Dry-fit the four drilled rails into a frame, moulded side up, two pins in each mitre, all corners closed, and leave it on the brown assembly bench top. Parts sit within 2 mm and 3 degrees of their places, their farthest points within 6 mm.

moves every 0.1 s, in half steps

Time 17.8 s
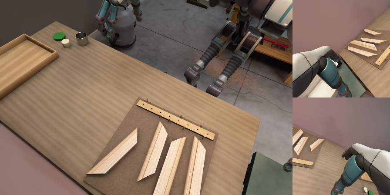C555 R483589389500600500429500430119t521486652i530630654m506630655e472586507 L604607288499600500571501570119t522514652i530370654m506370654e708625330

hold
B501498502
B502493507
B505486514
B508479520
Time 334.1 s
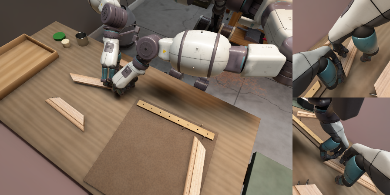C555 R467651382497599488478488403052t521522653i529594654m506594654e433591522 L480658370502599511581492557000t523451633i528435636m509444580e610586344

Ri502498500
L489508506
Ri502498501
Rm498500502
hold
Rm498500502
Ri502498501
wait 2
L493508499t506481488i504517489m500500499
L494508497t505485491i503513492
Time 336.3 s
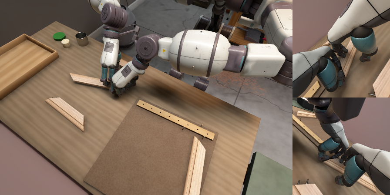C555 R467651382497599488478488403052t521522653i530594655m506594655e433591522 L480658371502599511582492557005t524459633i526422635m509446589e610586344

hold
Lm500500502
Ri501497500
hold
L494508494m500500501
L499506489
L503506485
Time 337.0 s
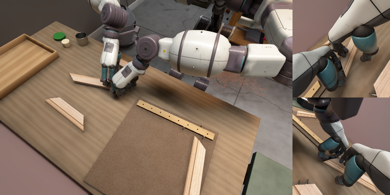C555 R467651382497599488478488403052t521522653i530594654m506594654e433591522 L481658370502599511582492557004t524459633i526424636m508446593e610586344

L505506479
L507508476
L507508476e514496497
L508508482
Rm499501503 L510508492
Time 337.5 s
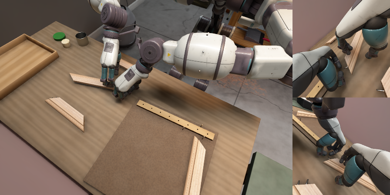C555 R467651382497599488478488403052t521522653i530594654m506594654e433591522 L484659366502599511582492557004t524459633i526424636m508446593e614586343

L513512499
L513512502
L509512504
L498510505
Ri500497501 L491508505
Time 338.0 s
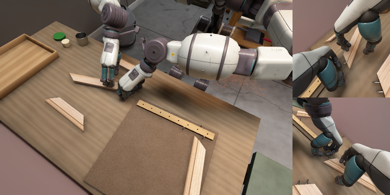C555 R467651382497599488478488403052t521522653i530594654m506594654e433591521 L487660368502599511582492557004t524459633i526424636m508446593e617586342

L489506504
L489506504
L490506503
Ri501497500 L491508500
L493508499
hold
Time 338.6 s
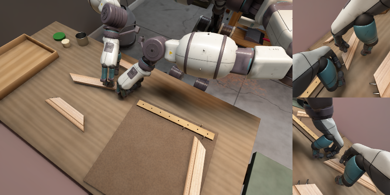C555 R467651382497599488478488403052t521522653i530594655m505594654e433591522 L486660370502599511582492557004t524459633i526424636m508446593e615586342

Li500501499
Rm500502502
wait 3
L493508499
L494508501i500501500
L493510504
Rm500502503 L491510505
hold
L489510506501502497500i500502500
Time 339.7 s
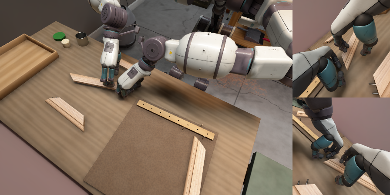C555 R467651382497599488477488403052t521522653i530594654m506594654e433591522 L486660370502599511581492558004t524459633i526424635m508446593e615587342

hold
Rm500503503
L492510507
hold
L491510505
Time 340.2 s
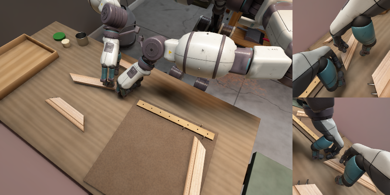C555 R467651382497599488477488403052t521522653i530594654m506594654e433591522 L485660371502599512581491558003t524459633i527425635m508446593e614587342

hold
Ri500497501
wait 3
L492510502i500500499
L490510503e490496503
Ri500497500 Le490496503
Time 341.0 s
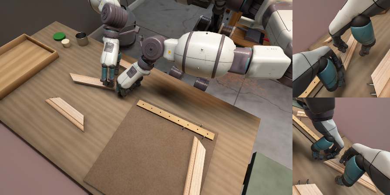C555 R467651382497599488478488403052t521522653i530594655m506594655e433591522 L485660371502599512581491558003t524459633i527425635m508446593e614586343

L490508503i500500501
hold
hold
Li500499501
Rm501503502
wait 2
Rm501503503 L498502492i500498501
L506492481
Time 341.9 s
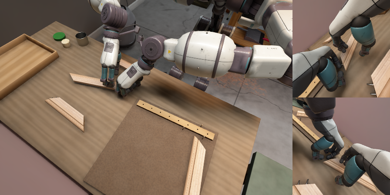C555 R467651382497599488477488403052t521522653i530594654m506595654e433591522 L485660371502599512581491558003t524459633i527425635m508446593e614586342

L505464479e516472500
L504438482e517460502
L509428479495506498500i500501499e526458502
L522438470488512500500e538462499
L540458453478520501500e555466497
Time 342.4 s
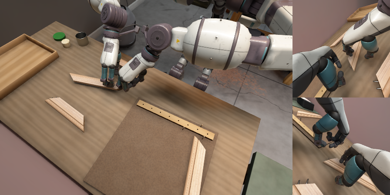C555 R467651382497599488478488403053t521522653i530595655m506595654e433591522 L490644366503600507584494554004t524459633i527424635m508446593e621577343

L559482438468526499500e576478493
L571498429463530500500e594486492
Ri499496500m500502503 L574502427462534501500e602492494
L575506429462534501500e604498498
L574504427462534501500
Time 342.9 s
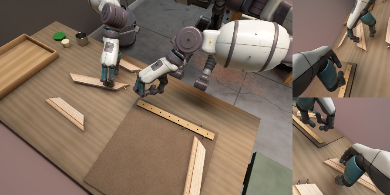C555 R467651382497599488478488403052t521522653i530594654m506594654e433591522 L509640349499596473595509528004t524459633i527424635m508446593e645574341

L574506427461534499500
L574506427461534499500e610516510
Ri500496501 L574506427462532501500e614512517
L573508430463532500500e615518522
L564508438468528499500e595518523
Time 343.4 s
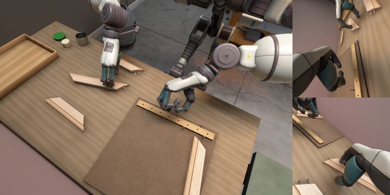C555 R467651382497599488478488403052t521522653i530594655m506595655e433591522 L530639330485580442599514493004t524459633i527424635m508446593e675578345

L549510448475522500500
L531506460482516501500
Ri500495500 L517506473488510500500
L505506484
hold
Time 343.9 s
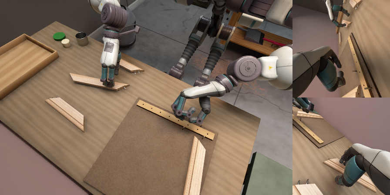C555 R467651382497599488478488403052t521522653i530594655m506594655e433591522 L539639322476570432597512478004t524459633i527424635m508446593e688581349

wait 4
Ri499496499
hold
hold
Rm501503503
hold
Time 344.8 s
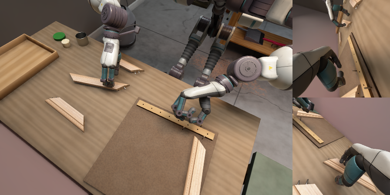C555 R467651382497599489478488403052t521522653i530595654m506594654e433591521 L539639321477570432597512479004t524459633i527424635m508446593e688581349

hold
Ri500495501
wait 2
L494520494
Ri499495500 L493534492
L495550491
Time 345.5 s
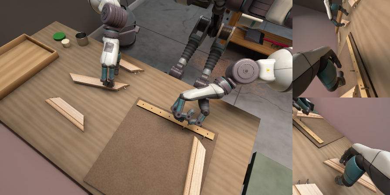C555 R467651382497599488478488403053t521522653i530595655m506595654e433591522 L539643321477570433597512479004t524459633i527424635m508446593e687583349

L497558490e497526495
L498554492e497526495
Ri499495500 L496544493e496518497
L494532494e496514497
L494520494
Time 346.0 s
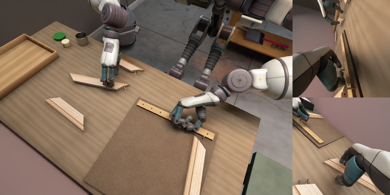C555 R467651382497599488478488403052t521522653i530594655m506594654e433591522 L539652320477570432597512479004t524459633i527424635m508446593e687588348

hold
L495508496
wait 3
Lt500497500i500503500
Ri499494500 Lt500495500i500505500
hold
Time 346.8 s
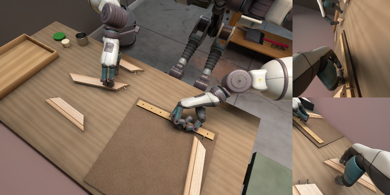C555 R467651382497599488478488403052t521522653i530594655m506594654e433591522 L539653320477570432597512479000t524455633i527428635m508446593e687589347

Lt500496500i500505500
Lt500497500i500505500
Lt500497500i500505500
Lt500497500i500504500
Lt500500499i500501499
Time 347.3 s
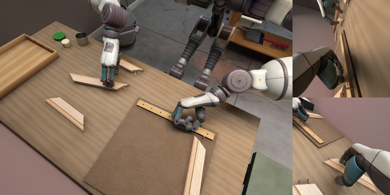C555 R467651382497599488478488403052t521522653i530594655m506594654e433591522 L539653320477570432597512479000t524452634i527433636m508446593e687589347

Lt501498498i501502498m500500497
Lm500501496
Lt501497499i501503499
Li500503499m500500496
Lm500500496
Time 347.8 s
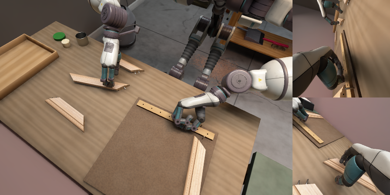C555 R467651382497599488478488403052t521522653i530594655m506594654e433591522 L539653320477570432597512479000t524452633i528434635m508446588e687589347

Lm500500496
Lt500499500i500501500m500499497
L495504496t500498499i500502499
L495500496m500499498
L493494495t500497499i500503499m500499498
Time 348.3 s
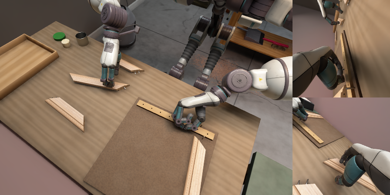C555 R467651382497599488478488403052t521522653i530594655m506594654e433591522 L539652321477570432597512479000t524452633i528434635m508445583e687589348

L493488495
L494482494m500500498
L495474496
L494470494t500496498
L494474494
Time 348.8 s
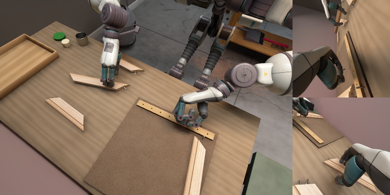C555 R467651382497599488478488403052t521522653i530594655m506594654e433591522 L539645321477570432597512479000t524451633i528434636m508445581e688585348

L494484494
hold
hold
hold
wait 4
L491506496504498498500t500494497i501506497
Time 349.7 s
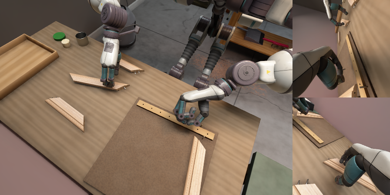C555 R467651382497599488478488403052t521522653i530594655m506594654e433591522 L539643321477570433597512479000t524451633i528434636m508445581e688584349

L487504498510496497500t501491496i502508495e487480498
L482504501519494494500i502509495m500499499
L478504501527492492500m500499498
L472504504537488489500t501491495
L468504504543484488500t501490494i501510494
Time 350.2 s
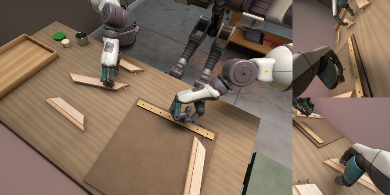C555 R467651382497599488478488403052t521522653i530594655m506594654e433591522 L535643323486585449599509489000t524451633i528434636m508444579e681576347

L464504506547482486500
L466506505545484487500t502491495i502509494m500500499e443470492
L470504503540486490500t502490495i502510494e455484493
Rm501504503 L475506500534488491500t502491495i502509495e462492493
L481508499524492494500
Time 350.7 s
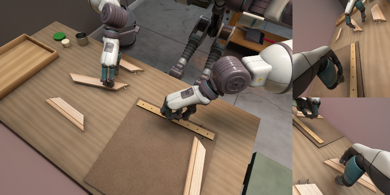C555 R467651382497599488478488403052t521522653i530594655m506594654e433591522 L530643326499598479600502503000t524451633i528434636m509444578e667570345

L486504499516496496500
Ri499494500 L490506499
L493506495
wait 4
Ri499493500
L496508493
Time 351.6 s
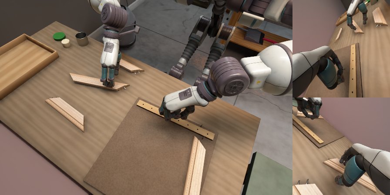C555 R467651382497599488478488403052t521522653i530594655m506594654e433591522 L529643327501599486600500505000t524451633i528434636m509444578e665570345

hold
L494508494
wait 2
L494490497
L488474500502496499500
L468478513506490499500
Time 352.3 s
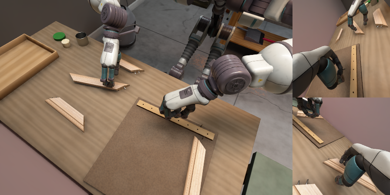C555 R467651382497599488478488403052t521522653i530594655m506594654e433591522 L529641327501599486600500505000t524451633i528434636m509444578e665569345

L443494529511482499500e447474499
L421508543515476499500e422468499
L407514551517472498500e409472500
L403518556520470498500t502489494i502510494e401478502
L403518556520468498500t502487493i502512492e398482506
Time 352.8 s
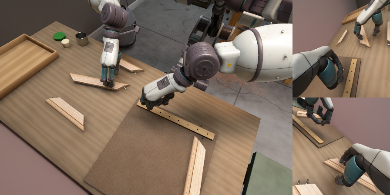C555 R467651382497599488478488403052t521522653i530594655m506594654e433591522 L510640340503600501596497527000t524451633i529434636m509444578e645563344

L405518556518468499500t503485492i502514491e400486509
L405520556518468499500t503483490i501515490e402488513
L407522555518470499500t504482489i503517488e406492515
L413526553516472500500t505481488i504518487e409496518
L431546545512480500500e425508514
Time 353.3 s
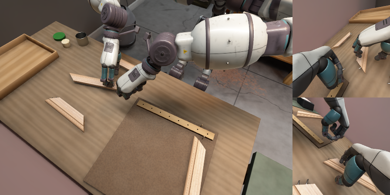C555 R467651382497599488478488403052t521522653i530594655m506594654e433591522 L486644357501598518585489552000t523451633i528434636m509444578e619560348

L450564534506488499500e439520509
L469568522e461522503
L480560513t504484491i503515490e475522500
L489544506501500502500t503488493i502511493m500499498e487518498
L492530502t503491495i502508495m500499499e495510498
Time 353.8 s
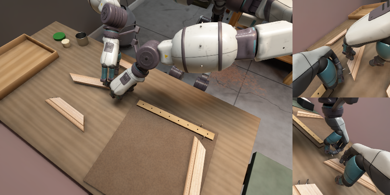C555 R467651382497599488478488403052t521522653i530594655m506594654e433591522 L479657364500598521582488556000t523451633i528434636m509444578e609566349

L495516498
Lm500501501
hold
Ri499493499 L494506494
hold
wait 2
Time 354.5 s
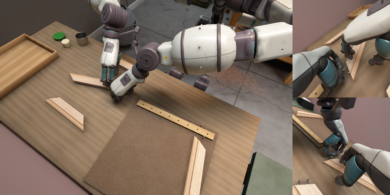C555 R467651382497599488478488403052t521522653i530594654m506594654e433591521 L479659364500598521582488556000t524451633i530434636m509444578e608566349

Ri499494500m502505503 L494506501
L491508505
L490508503
hold
hold
